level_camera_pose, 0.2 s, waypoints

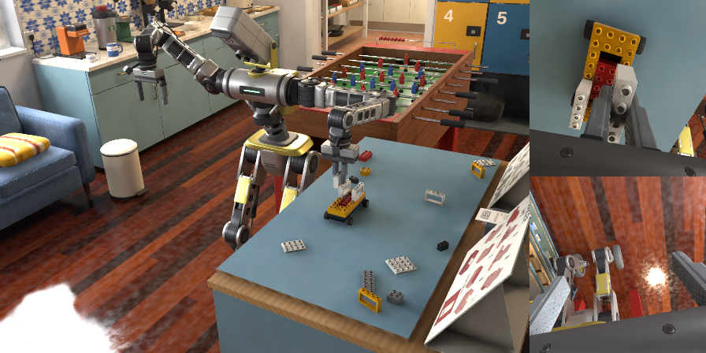R -455 601 1886, 0 100 0, -85 0 53, 110. L 200 777 1499, 0 100 0, -87 0 49, 15. Base. Camera 1743, -2 45 89, 100 5 0
R386650722500600500415500553110 L550694625500600500413500549015 B500500500

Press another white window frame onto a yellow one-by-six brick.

L546702622500600499416500554000
